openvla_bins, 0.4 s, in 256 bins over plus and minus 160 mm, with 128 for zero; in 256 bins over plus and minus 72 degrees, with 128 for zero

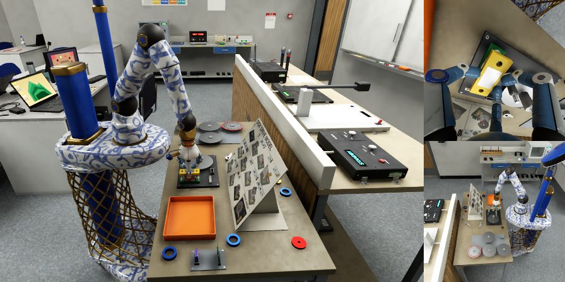R -99 134 1126, -1 83 56, -4 -56 83, 32, tips 0 -33 133, 13 14 129, -13 14 129. Base. Camera 1512, 0 -88 -47

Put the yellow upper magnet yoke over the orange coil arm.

128 134 132 129 128 128 30 128 128 128 128 128 128 128 128 128 128 128 128
